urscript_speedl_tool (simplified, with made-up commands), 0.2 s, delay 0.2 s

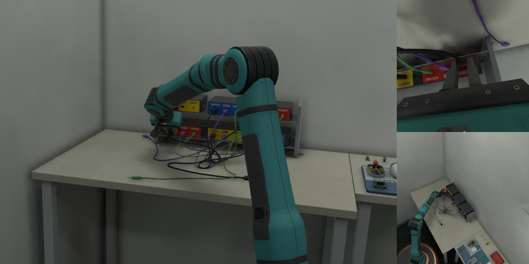R -84 495 1921, 18 64 75, -97 0 23, 19. Camera 565, 1 25 97, 100 -4 0

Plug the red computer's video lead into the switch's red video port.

speedl(in_tool([-0.010, 0.001, 0.018, 0.00, 0.00, 0.00]), a=5)
rq_move(255)
